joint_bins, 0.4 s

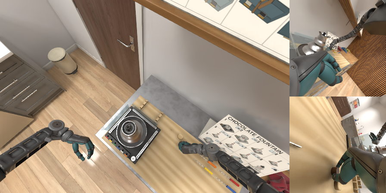R joints -18 49 -39 82 120 -32 -166, 230 -268 34, 50 18 -85, -35 94 0, 9, tips 16 29 124, 16 63 125, 6 44 69, -10 40 61. L joints 0 66 -46 87 130 -87 -56, 160 312 261, -89 -32 -34, -34 94 1, 14, tips 15 -32 124, 21 -61 125, 4 -61 125, -13 -61 122. Torso joints 646. Base. Head 0 68. Camera 217 0 984, 37 0 -93, 0 -100 0

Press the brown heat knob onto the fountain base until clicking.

126 133 128 135 127 131 132 0 128 128 128 128 128 128 128 128 125 128 128 126 128 128 128 128 128 128 128 38 128 128 128 128 128 128 128 128 128 128 128 128 128 128 128 128 128 128
